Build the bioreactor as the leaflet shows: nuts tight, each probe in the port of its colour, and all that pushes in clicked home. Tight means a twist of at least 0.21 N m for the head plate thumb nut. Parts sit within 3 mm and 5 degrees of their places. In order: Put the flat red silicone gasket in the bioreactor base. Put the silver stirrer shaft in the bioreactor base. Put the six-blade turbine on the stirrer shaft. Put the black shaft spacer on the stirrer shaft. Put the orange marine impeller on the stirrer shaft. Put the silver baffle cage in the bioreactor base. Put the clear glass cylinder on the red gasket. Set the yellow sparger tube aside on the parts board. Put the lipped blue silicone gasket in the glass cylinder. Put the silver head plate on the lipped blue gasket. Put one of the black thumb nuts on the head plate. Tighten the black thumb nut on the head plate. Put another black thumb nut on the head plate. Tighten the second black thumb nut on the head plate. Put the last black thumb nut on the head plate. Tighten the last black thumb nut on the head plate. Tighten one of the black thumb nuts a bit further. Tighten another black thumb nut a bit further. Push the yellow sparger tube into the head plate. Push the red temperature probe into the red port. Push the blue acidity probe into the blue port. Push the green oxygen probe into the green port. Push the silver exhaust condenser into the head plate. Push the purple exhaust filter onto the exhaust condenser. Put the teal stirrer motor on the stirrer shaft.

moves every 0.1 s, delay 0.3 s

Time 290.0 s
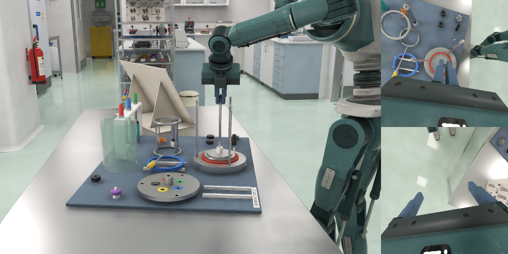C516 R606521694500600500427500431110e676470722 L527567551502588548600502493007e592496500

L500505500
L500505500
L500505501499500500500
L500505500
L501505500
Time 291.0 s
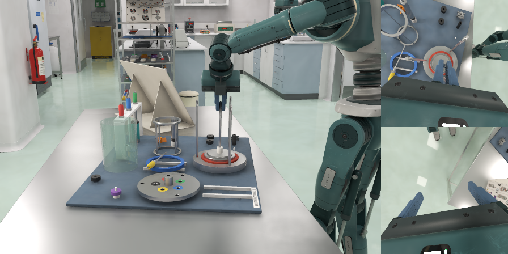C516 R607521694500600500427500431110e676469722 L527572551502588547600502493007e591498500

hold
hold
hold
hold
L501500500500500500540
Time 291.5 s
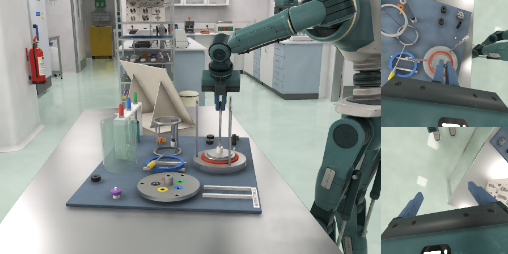C516 R606521694500600500427500431110e676470722 L527572551502588547600502493007e591497500

L501500500500500500540
L500500500500500500540
L500500500500500500540
hold
hold
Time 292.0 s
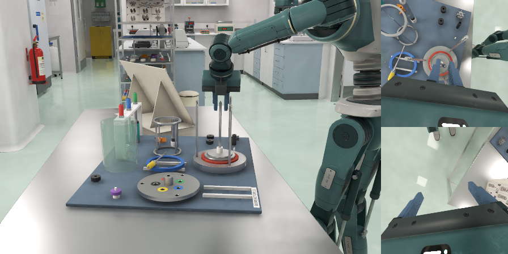C516 R606521694500600500427500431110e676469722 L527572551502588547600502493029e591497500

hold
hold
hold
hold
L500497500
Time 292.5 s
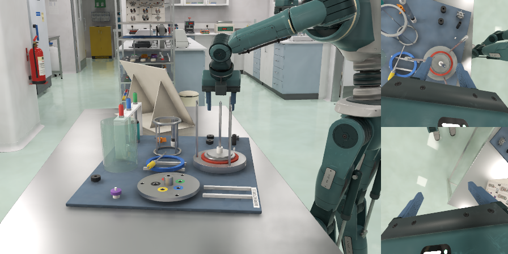C516 R606521694500600500427500431110e676469722 L527572551502588547600502493060e591497500

L500488500
L500479500500501500500
L500470500501502500500
L501468502501504499500
L503475508502509499500
L505486518504515499500
L508498532506520499500e479511505
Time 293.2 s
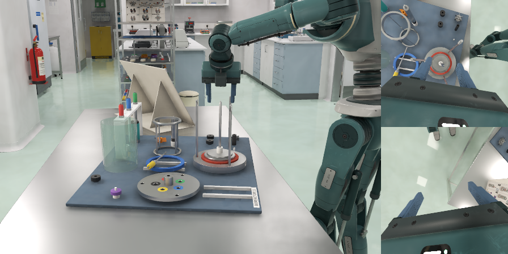C516 R606521694500600500427500431110e676469722 L527562551503588548600502491060e593495500

L511507543506523498500
L513513549506524497500
L514516551506524497500
L514518552506524496500
L515518551505524496500
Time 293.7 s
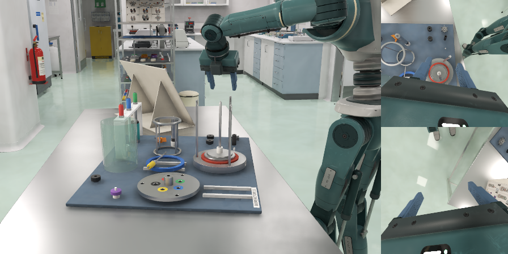C516 R606521694500600500427500431110e676469722 L532559566522584550591501459060e581498503

L514518550505524496500
L514519549504525495500
L514521548504525495500
L513525545504526494500
L512531539503526493500
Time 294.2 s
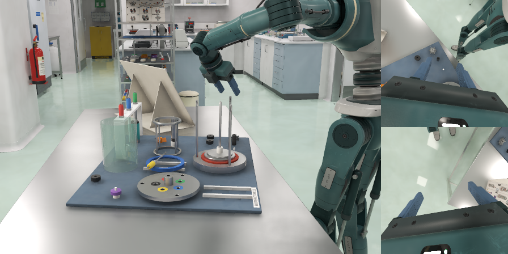C516 R606521694500600500427500431110e676469722 L539568594549576542564501423060e555502520

L510538530502527493500e468518567
L508546518502527494500e477524566
L504549509502525494500
L503551502500520495500
L501545499500513497500
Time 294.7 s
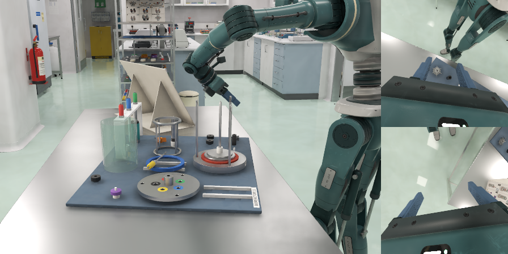C516 R606521694500600500427500431110e676470722 L546585614573567515519501402060e536512554

L500533498500507499500
L500520499
L500509500
hold
hold
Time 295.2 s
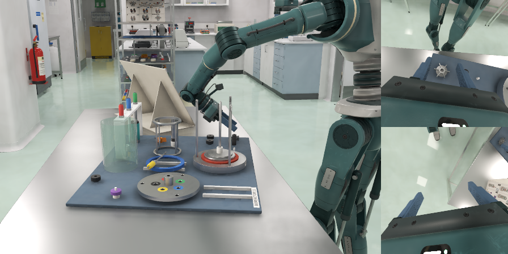C516 R606521694500600500427500431110e676470722 L547609615579561495492501400060e536526572

hold
hold
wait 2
L500507500
L500514500
L500517500
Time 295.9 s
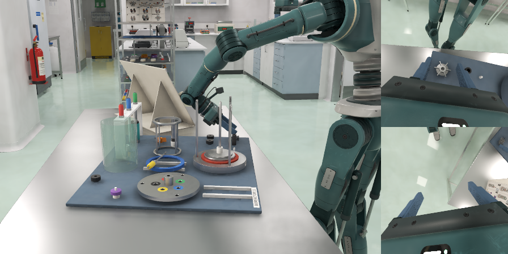C516 R606521694500600500427500431110e676470722 L547609615578562495493501400060e536526572

L499515500501499501500
L500509500
L500504500500500500500
hold
hold
